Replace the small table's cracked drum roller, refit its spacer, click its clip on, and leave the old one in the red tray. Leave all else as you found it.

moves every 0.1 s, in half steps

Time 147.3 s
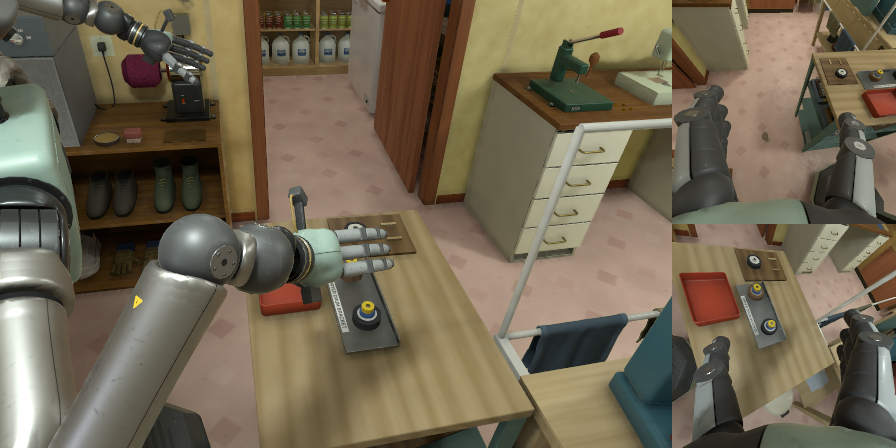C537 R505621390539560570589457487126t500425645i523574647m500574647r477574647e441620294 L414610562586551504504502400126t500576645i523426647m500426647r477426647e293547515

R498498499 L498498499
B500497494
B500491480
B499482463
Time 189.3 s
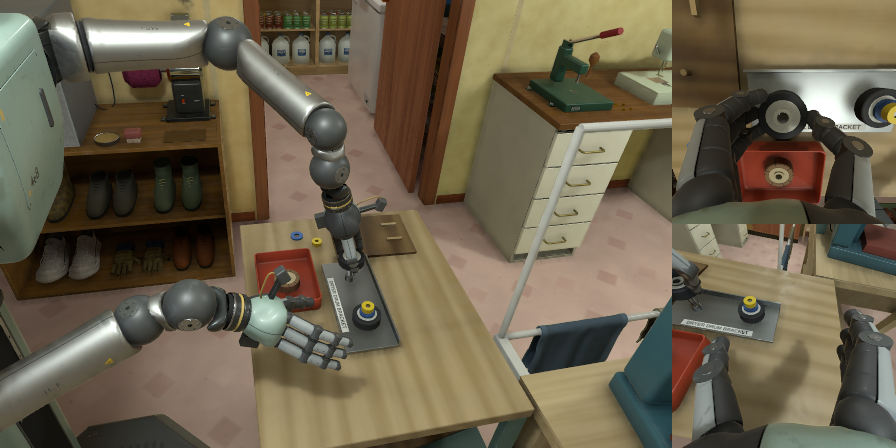C537 R499660393584547527539483409126t500424645i523574647m500574647r477574647e375654334 L515670451525597506513503401052t500534645i523473646m500465647r477472646e448572493

L497524501
L498524499
L496524498
L496522498
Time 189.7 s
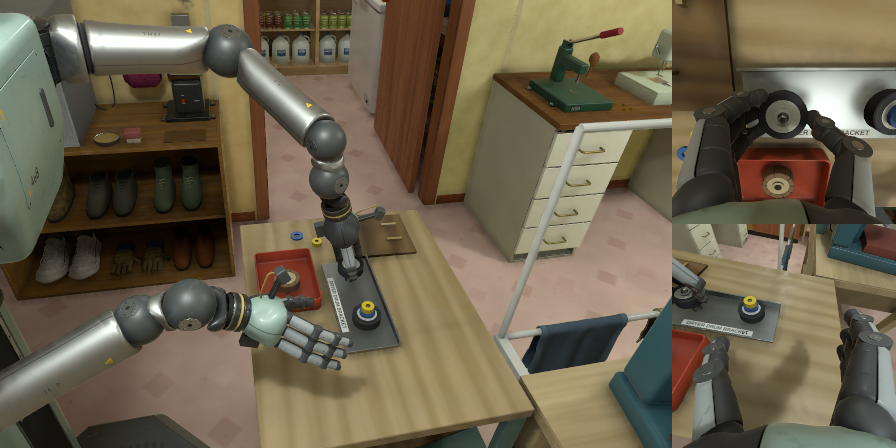C537 R499660393584547527539483409126t500424645i523574647m500574647r477574647e375654334 L515675451525597506514503401052t500534645i523473646m500465647r477472646e448575492

L497520501
hold
L498502499
hold
hold
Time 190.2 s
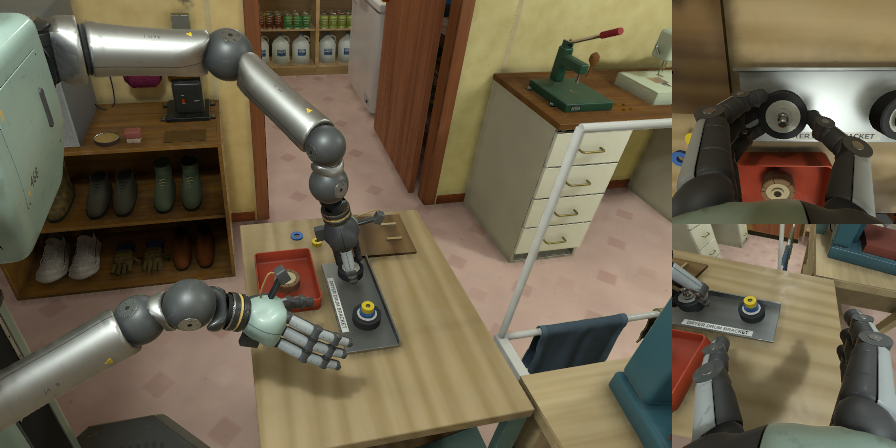C537 R499660393584547527539483409126t500424645i523574647m500574647r477574647e375654334 L515677451525597506514503401052t500534645i523473646m500465647r477472646e448577492

Lt500483496i500505499m500518497r500505499
Lt500489500i500495502m500511500r500498501
Lt500506505i500475505m500492504r500476504
Lt500529504i500448497m500478502r500445495
Lt500539499i500440486m500465498r500435483
Lt500534496i500455483m500470496r500451480
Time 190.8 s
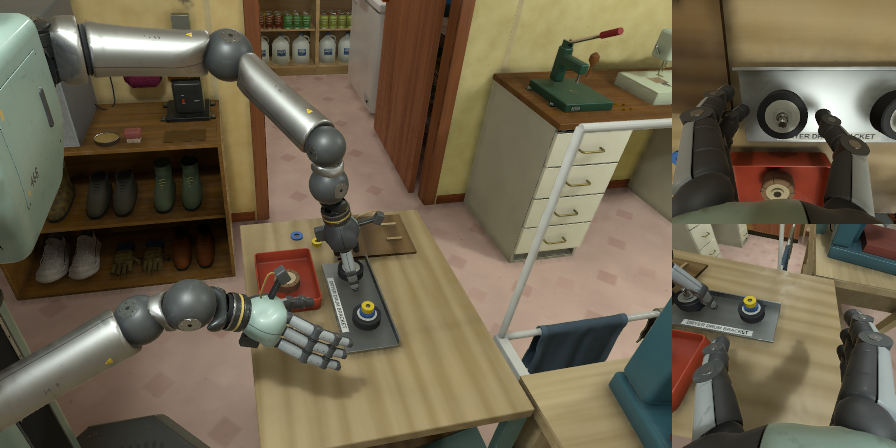C537 R499660393584547527539483409126t500424645i523574647m500574647r477574647e375654334 L515678451525597506514503401093t500555650i523427647m500444650r477424645e448577492

hold
Li500488491r500490492
Li500492493
Lt500500499i500494495m500502500r500498498
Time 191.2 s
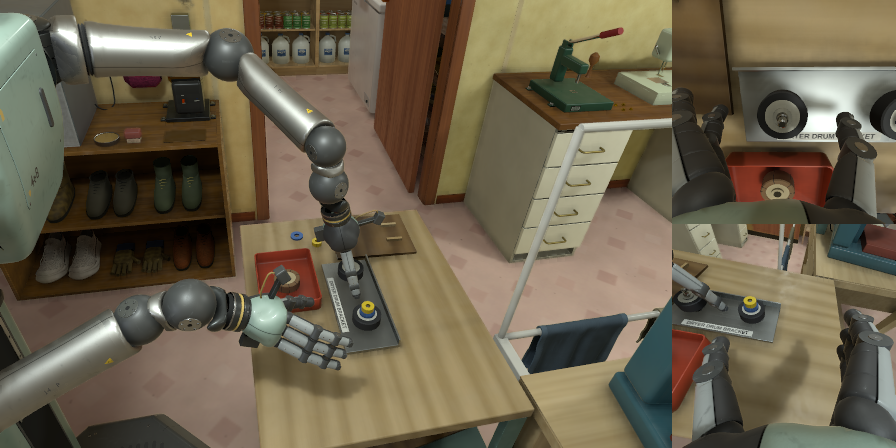C537 R499660393584547527539483409126t500424645i523574647m500574647r477574647e375654334 L515678451525597506514503401126t500574645i523401632m500427647r477399630e448577492

L497490501t500496499m500506500
L497478501t500493500m500509500
L498466499t500491500m500510500
L497462501t500490500m500510500
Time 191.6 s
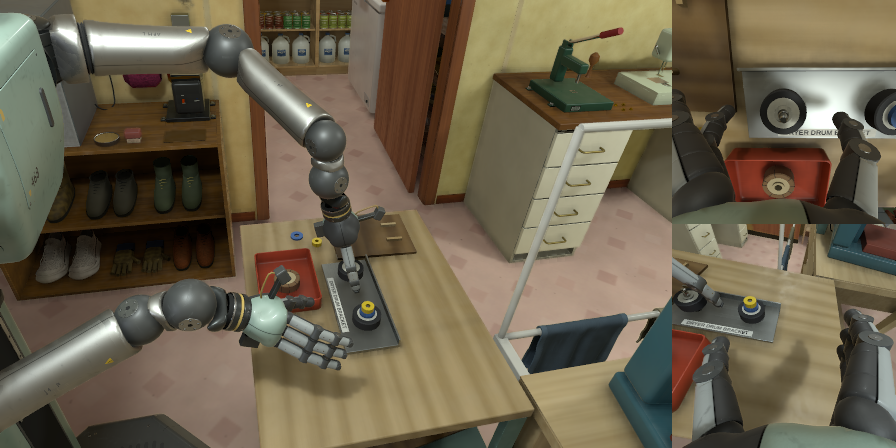C537 R499660393584547527539483409126t500424645i523574647m500574647r477574647e375654334 L515674451525597506514503401113t500567645i523397629m500436647r477397629e448575493

L488466513t500491500m500510500
L479472526t500493500m500511500
L469482539503496499500t500494500m500511500
L461490549503494499500t500494500m500511499
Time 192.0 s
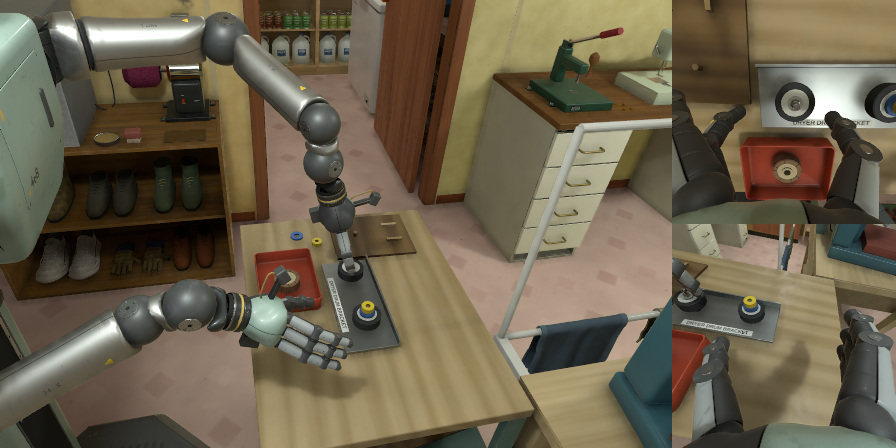C537 R499660393584547527539483409126t500424645i523574647m500574647r477574647e375654334 L512668456525596507515504401091t500558646i523398629m500449647r477397629e445571499

L455496553503494499500t500493499m500511494
L455498553501494498500t500492499m500511489
L455500553501492498500t500491499m500511486
L456498553503492499500t500491497m500510490
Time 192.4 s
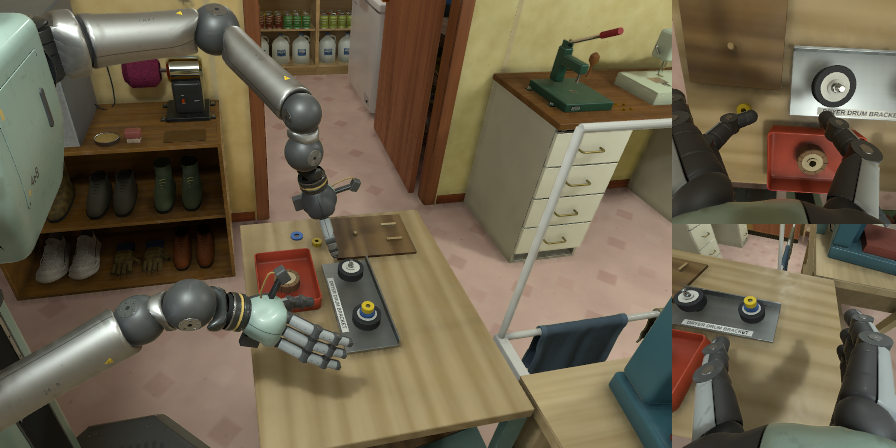C537 R499660393584547527539483409126t500424645i523574647m500574647r477574647e375654334 L502668467526596510520504402068t500550645i523398629m500465636r477397629e438570511

L457498552502494501500t500491493m500504494
L457498552502494501500t500491491m500503498
L457500552503494499500t500491488
L456502553503494499500t500490490
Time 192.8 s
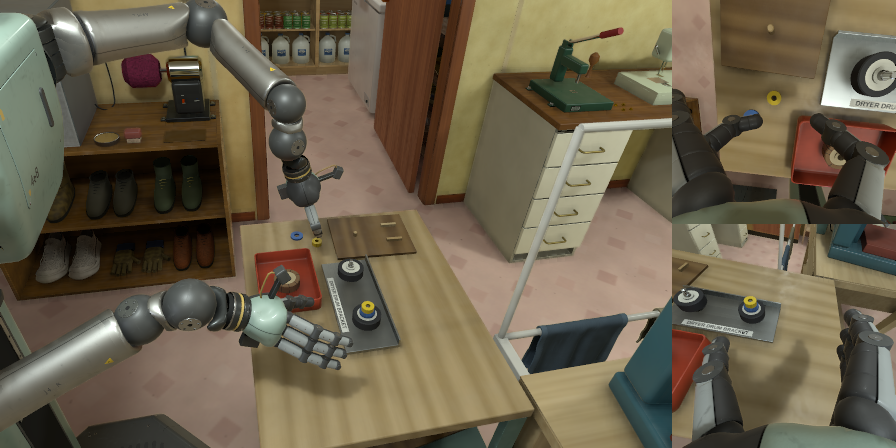C537 R499660393584547527539483409126t500424645i523574647m500574647r477574647e375654334 L495668477526596512524506403052t500539638i523398629m500470631r477397629e430569520

L457510552503494499500t500493497m500505499r500501501
L461518547503494499500t500492502i500504504m500516494r500503503
L468536536t500504502i500499500m500499500r500499500e475514520
L477546525500498500500t500501497m500495501e483518515
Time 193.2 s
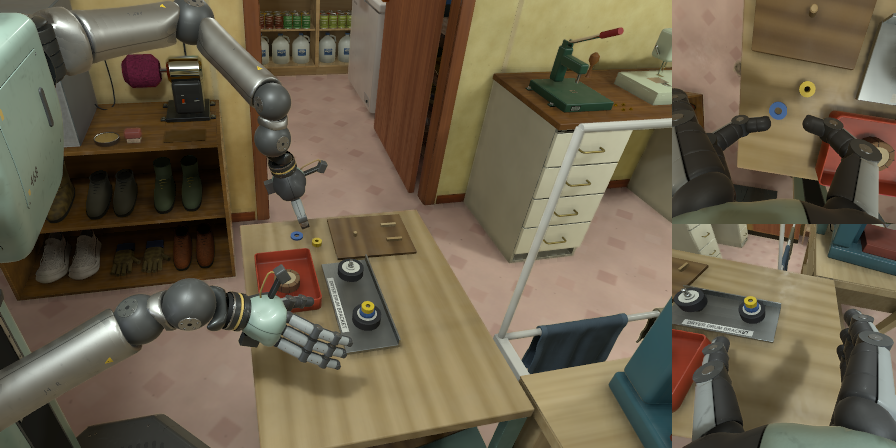C537 R499660393584547527539483409126t500424645i523574647m500574647r477574647e375654334 L485672489526595515528507404033t500530633i523399630m500479628r477398630e422571527

L487548512t500501497i500499499r500499499e494522504
L494542504t500499497i500499499
L497532501
L496522498r500498498
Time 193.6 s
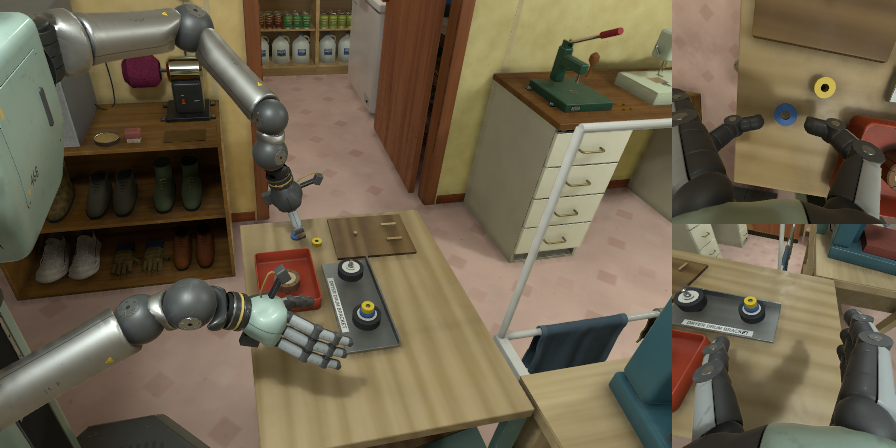C537 R499660393584547527539483409126t500424645i523574647m500574647r477574647e375653334 L484682491526596514529507404042t500531629i523399630m500471630r477399631e421576528

L499510497
hold
Lr500497497
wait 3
L496510498
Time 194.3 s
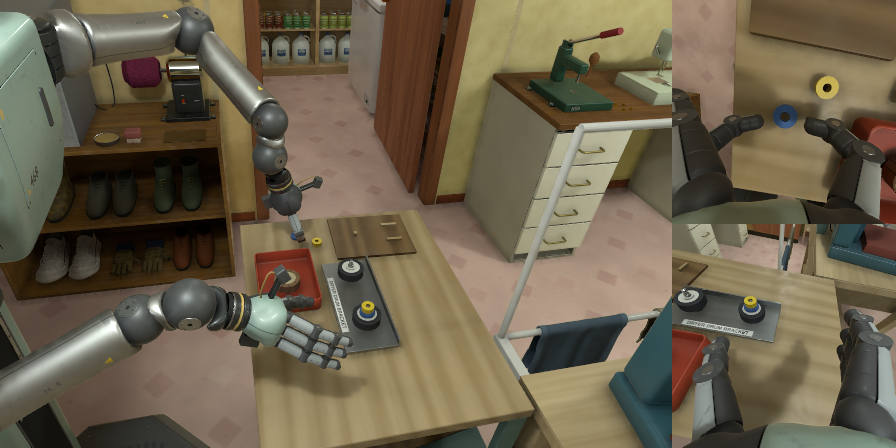C537 R499660393584547527539483409126t500424645i523574647m500574647r477574647e375653334 L484683491526595514529507404042t500531629i523399630m500471630r477399631e421577527

L496522500
L496526498
L499522497
hold
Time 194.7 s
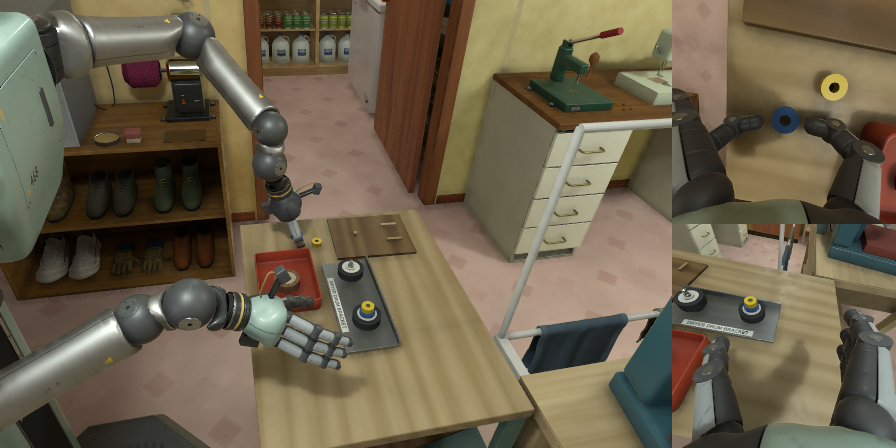C537 R499660393584547527539483409126t500424645i523574647m500574647r477574647e375653334 L484689491526595514529507404042t500531629i523399630m500471630r477399631e422579527

L498502499
Lt500500501
hold
Lt500498501m500501500r500498498
Lt500495501m500505501
